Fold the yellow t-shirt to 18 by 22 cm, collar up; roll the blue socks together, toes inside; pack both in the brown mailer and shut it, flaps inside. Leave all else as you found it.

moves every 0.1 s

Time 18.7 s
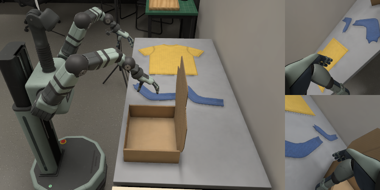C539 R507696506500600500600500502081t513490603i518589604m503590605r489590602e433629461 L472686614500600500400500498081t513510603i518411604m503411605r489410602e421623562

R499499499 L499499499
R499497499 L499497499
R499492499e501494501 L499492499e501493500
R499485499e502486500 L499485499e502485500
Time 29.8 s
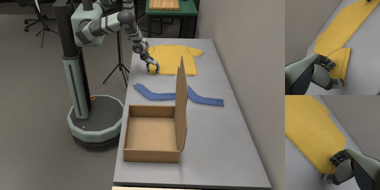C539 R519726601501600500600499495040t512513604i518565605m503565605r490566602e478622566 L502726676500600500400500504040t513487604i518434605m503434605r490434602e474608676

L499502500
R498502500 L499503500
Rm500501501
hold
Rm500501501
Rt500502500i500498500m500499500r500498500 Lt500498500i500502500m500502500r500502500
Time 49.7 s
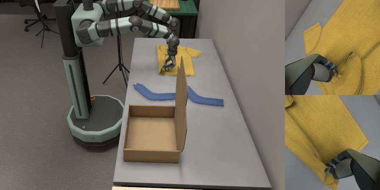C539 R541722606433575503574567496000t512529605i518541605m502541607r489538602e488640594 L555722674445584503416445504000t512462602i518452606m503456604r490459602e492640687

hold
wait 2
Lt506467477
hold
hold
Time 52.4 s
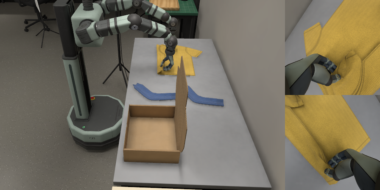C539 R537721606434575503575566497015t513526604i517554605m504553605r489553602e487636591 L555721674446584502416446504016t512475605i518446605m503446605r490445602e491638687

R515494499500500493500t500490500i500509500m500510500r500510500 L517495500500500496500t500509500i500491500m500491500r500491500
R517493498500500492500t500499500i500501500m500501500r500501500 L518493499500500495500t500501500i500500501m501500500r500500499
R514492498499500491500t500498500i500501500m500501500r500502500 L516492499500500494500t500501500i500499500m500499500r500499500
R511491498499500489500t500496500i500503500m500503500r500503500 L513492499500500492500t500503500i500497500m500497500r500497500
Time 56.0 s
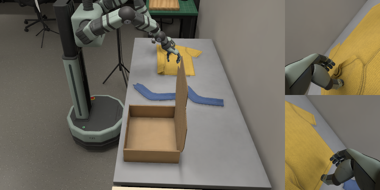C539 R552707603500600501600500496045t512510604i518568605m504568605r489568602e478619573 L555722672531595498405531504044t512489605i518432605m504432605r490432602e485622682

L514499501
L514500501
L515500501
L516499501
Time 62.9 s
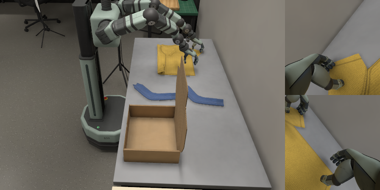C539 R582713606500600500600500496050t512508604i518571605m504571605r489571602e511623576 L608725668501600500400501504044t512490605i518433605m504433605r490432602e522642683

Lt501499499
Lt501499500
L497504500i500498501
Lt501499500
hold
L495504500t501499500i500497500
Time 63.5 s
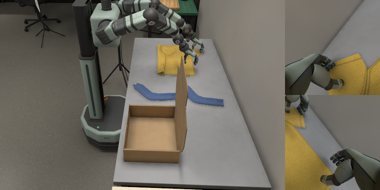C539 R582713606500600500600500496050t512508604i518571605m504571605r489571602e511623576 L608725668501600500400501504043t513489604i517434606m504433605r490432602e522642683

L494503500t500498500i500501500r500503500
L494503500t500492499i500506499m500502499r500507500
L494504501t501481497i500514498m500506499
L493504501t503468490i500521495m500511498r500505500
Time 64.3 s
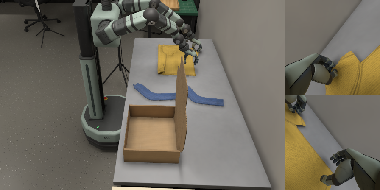C539 R583713606500600500600500496050t512508604i518571605m504571605r489571602e511623576 L605725668500600500400500504000t515460598i518449603m504447602r490442602e521639683

L494503500t499502501i499505499m500500501r500504500
L494503500t499508504i500501501m500497502r500499500
L494503501t499513505i500497502m500497502
L495504501t499514505i500495502m500497502r500497500
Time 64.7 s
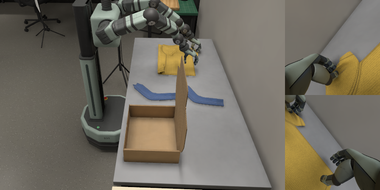C539 R582713606500600500600500496050t512508604i518571605m504571605r489571602e511623576 L604725668501600500400501504006t514467602i517449604m504446604r490446602e521638683

L494504501t499507502r500501500
L494505501t500498500i500499500m500499500r500505500
L494505501t501489497i500504499m500502499r500505500
L494504501t502479492i500511497m500506498
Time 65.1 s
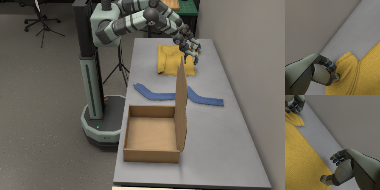C539 R582713606500600500600500496050t512508604i518571605m504571605r489571602e511623576 L603725668501600500400501504011t513470603i517447604m504445604r490449602e520637683

L494504501t504470484i500517493m500509497
L495503501t504472482i499517492m500510496
L494503500i499519491r500501500
Lm501507497r500502500
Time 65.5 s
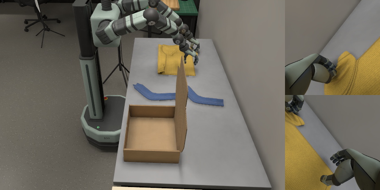C539 R582713606500600500600500496050t512508604i518571605m504571605r489571602e511623576 L602725668501600500400501504000t512458599i516449604m503451603r490450602e520636683

Lt507477484
L497504502t507476484i502521491m501508498r500502500
hold
Li501522491m500508497
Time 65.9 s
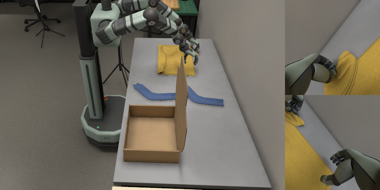C539 R582713606500600500600500496050t512508604i518571605m504571605r489571602e511623576 L602725668501600500400501504000t513457599i517449604m503452604r490452602e520635683

L497504499t505476484i499523490m500509496r500502500
hold
Lt505476483
Lt505475483i499523489r500501500
Li499524489m502508496r500501500
hold
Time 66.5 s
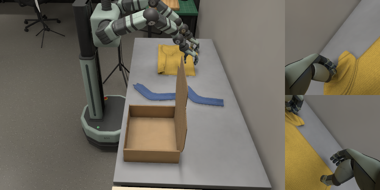C539 R582713606500600500600500496050t512508604i518571605m504571605r489571602e511623576 L602725668501600500400501504000t513457600i517449605m503453603r490454602e520635683

Lt506475482m501509496
Lr500501500
L497505500i499525488
L495502500t506474482
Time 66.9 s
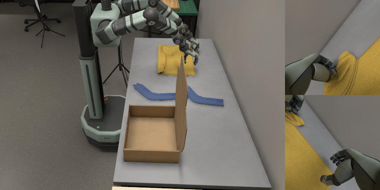C539 R582713606500600500600500496050t512508604i518571605m504571605r489571602e511623576 L602725668501600500400501504000t513457600i517449605m502453604r490455602e520635683

L492497500500501500500
L489492500
L487488501500501499500t505474481m502509495r500501500
L486485501500500498500
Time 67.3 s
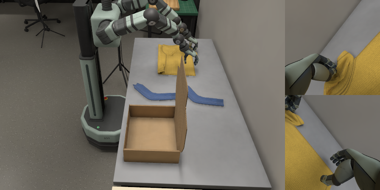C539 R583713606500600500600500496050t512508604i518571605m504571605r489571602e511623576 L598722668501600500400501505000t514456600i518449606m503454604r490456602e518630683

L484484501500500498500
L483484501500500498500
L483483501499500497500
L482483501499500497500
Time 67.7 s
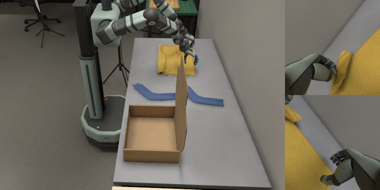C539 R583713606500600500600500496050t512508604i518571605m504571605r489571602e511623576 L591716669505600500400505505000t514456600i519449606m504454604r490457602e514620683

L481484501500500497500
L480487501500500497500
L479490500500500497500
L479492501500500497500
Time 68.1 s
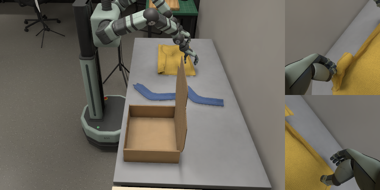C539 R583713606500600500600500496050t512508604i518571605m504571605r489571602e511623576 L583710669510599500401510505000t514456600i519449606m504454604r490457602e509612682

L479493501500500497500
L480495501500500497500
L481496501500500498500
L482497501500500498500
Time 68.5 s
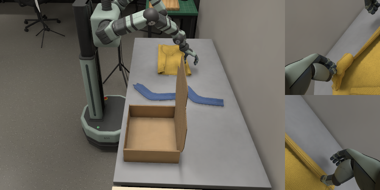C539 R583713606500600500600500496050t512508604i518571605m504571605r489571602e511623576 L576708669514599500401514505000t514456600i519449606m504454604r490457602e505606681

L484498501500500498500
L488499500
hold
L498499501
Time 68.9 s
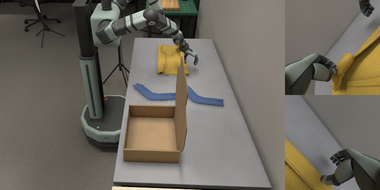C539 R582713606500600500600500496050t512508604i518571605m504571605r489571602e511623576 L570708670516599500401516505000t514456600i519449606m504454604r490457602e503605681

hold
hold
hold
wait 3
L499500500499500499500
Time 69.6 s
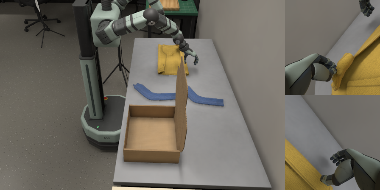C539 R583713606500600500600500496050t512508604i518571605m504571605r489571602e511623576 L570708670516599500401516505000t514456600i519449606m504454604r490457602e503604681

hold
hold
hold
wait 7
L493500501500500498500
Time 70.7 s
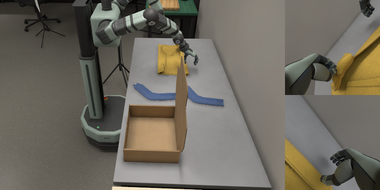C539 R583713606500600500600500496050t512508604i518571605m504571605r489571602e511623576 L570708670517599499402517505000t514456600i519449606m504454604r490457602e503605681

L486502501500500496500
L481503501500500495500e501501500
L479505501500500494500e504503505
L479508501500500494500e506507500
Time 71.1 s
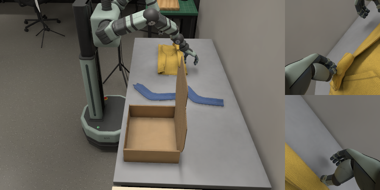C539 R582713606500600500600500496050t512508604i518571605m504571605r489571602e511623576 L563709670524597499403524505000t514456600i519449606m504453604r490457602e503604681

L479510501499500493500e509511496
L479511501499500494500e511513498
L480513501500499495500e514518499
L482515501500499495500e517523498
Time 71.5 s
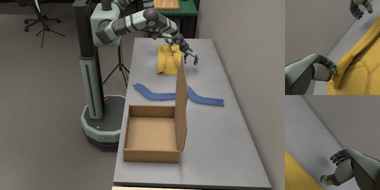C539 R583713606500600500600500496050t512508604i518571605m504571605r489571602e511623576 L556714671531595498405531505000t514456600i519449606m504453604r490457602e507610680

L484515500500500496500e517527496
L487514500500500496500e517527496
L490512500500500497500e515527498
L494507501e508517499
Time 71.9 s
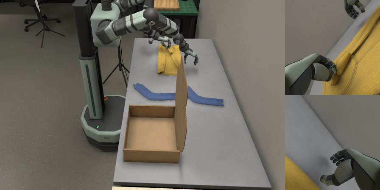C539 R583713606500600500600500496050t512508604i518571605m504571605r489571602e511623576 L550720671537593498407537504000t514456600i519449606m504453604r490457602e514621678

Le503506501
hold
L498499500
hold
hold
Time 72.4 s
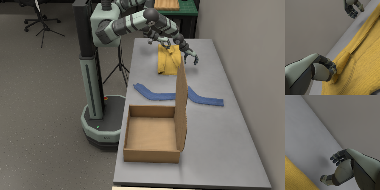C539 R583713606500600500600500496050t512508604i518571605m504571605r489571602e511623576 L550721671537593498407537504000t514456600i519449606m504453604r490457602e514622678

L502500500501500501500
L505500500501500503500
L507500500500500505500
L508500499500500506500
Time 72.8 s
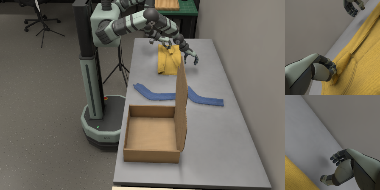C539 R583713606500600500600500496050t512508604i518571605m504571605r489571602e511623576 L552721671533594499406533504000t514456600i519449606m504453604r490457602e514619683

L508500499500500506500
L507500499500501505500t504475482
L504500499500501503500t502484490i498519492m500505498r500497500
Lt500504500i499506497m500497500r500492500
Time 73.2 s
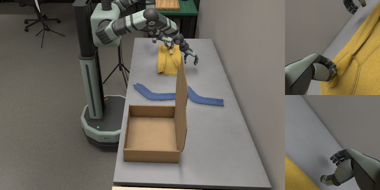C539 R583713606500600500600500496050t512508604i518571605m504571605r489571602e511623576 L555722670527596499404527505000t514456600i519449606m504453604r490457602e513616688

Lt498519504i498496499m500492501r500488500
Lt498522504i498495499m500491501r500490500
Lt499523504i498494500m500492501
Lt500510502i499497501m500497501
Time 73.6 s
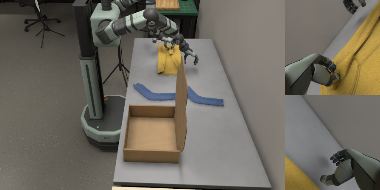C539 R583713606500600500600500496050t512508604i518571605m504571605r489571602e511623576 L555722670526596499404526505018t513476604i518445605m504445605r490445602e513616688

Lt500502501i500499501
L499499500t500500501i500498500m500498500r500497500
L500499500500499502500t500504500i500495500m500495500r500494500
L501499500500499505500t500508500i500491500m500491500r500491500
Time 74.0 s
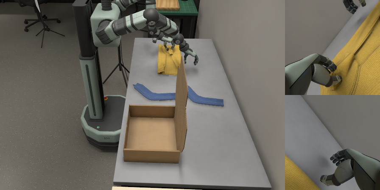C539 R583713606500600500600500496050t512508604i518571605m504571605r489571602e511623576 L555722670525597499403525505025t513480605i517442605m504442605r490442602e513615689

L501499500501500506500t500510499i500489500m500489500r500490500
L501498500501500506500t500511500i500489500m500489500r500489500
L501498500500500506500t500512500i500489500m500489500r500489500
L502498500500500505500i500492500r500492500
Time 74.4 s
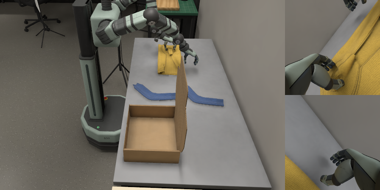C539 R583713606500600500600500496050t512508604i518571605m504571605r489571602e511623576 L556721670517599500402517505047t513490605i517431605m504431606r490431602e511613692

L502497500500500505500r500495500
L501497500500500506500
L501497500500500506500
L501497500500500506500
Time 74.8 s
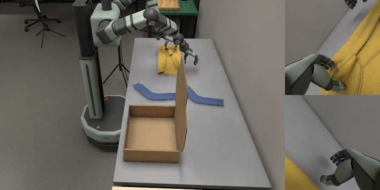C539 R583713606500600500600500496050t512508604i518571605m504571605r489571602e511623576 L557721670507600500400507505060t513497605i517425605m504425606r489424602e510611694

L501496500500500506500
L501496500500500506500
L501496500500500506500
L501495500500500505500
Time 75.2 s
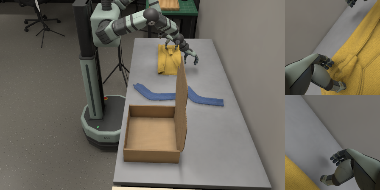C539 R583713606500600500600500496050t512508604i518571605m504571605r489571602e511623576 L557719670498600500400498505060t513497605i517425605m504425606r489424602e509610696

L501495500501500505500
L501495500501500506500
L501495500500500506500
L501495500500500505500
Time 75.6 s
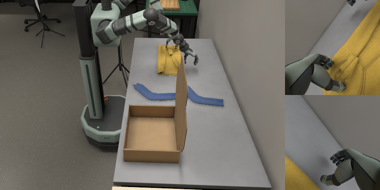C539 R583713606500600500600500496050t512508604i518571605m504571605r489571602e511623576 L558717670489599501401489504060t513497605i517425605m504425606r489424602e508609697

L500496500500500503500
hold
hold
hold
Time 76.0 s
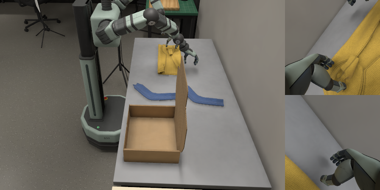C539 R583713606500600500600500496050t512508604i518571605m504571605r489571602e511623576 L558716670487599501401487504060t513497605i517425605m504425606r489424602e508608697

R493498499500501501500t500497500i500503500m500503500r500503500 L499500499500500501500
R486497498501501503500t500493500i500506500m500506500r500507500 L499500498
R482497497501500504500t500490500i500509500m500509500r500510500 L499499497500500501500
R480498497500500504500t500489500i500511500m500511500r500511500 L499499497500500502500
